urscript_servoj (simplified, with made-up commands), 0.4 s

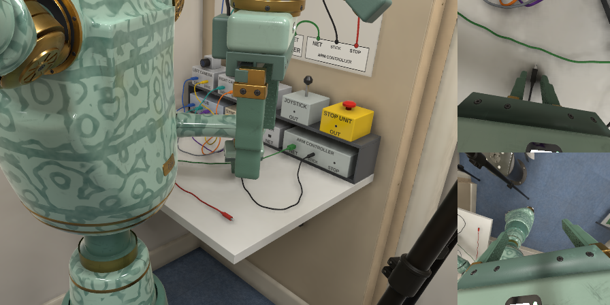R joints 141 64 -118 122 153 -115 92, 349 -297 451, 0 0 -100, 0 -100 0, 110. L joints -17 9 14 109 24 -118 138, 210 453 20, -17 47 -87, 94 34 0, 29. Torso joints 440. Base. Camera 393 -671 611, -17 89 -43, 98 21 4
right: servoj([2.4558, 1.1221, -2.0543, 2.1271, 2.6644, -2.0059, 1.5980])
right: rq_move(0)
left: servoj([-0.2913, 0.1628, 0.2427, 1.8999, 0.4155, -2.0661, 2.4130])
left: rq_move(188)
set_torso([0.440])
set_base([0.000, 0.000, 0.0000])

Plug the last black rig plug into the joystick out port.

right: servoj([2.4551, 1.1200, -2.0541, 2.1261, 2.6642, -2.0051, 1.5982])
left: servoj([-0.2912, 0.1708, 0.2357, 1.8774, 0.4081, -2.0386, 2.4119])
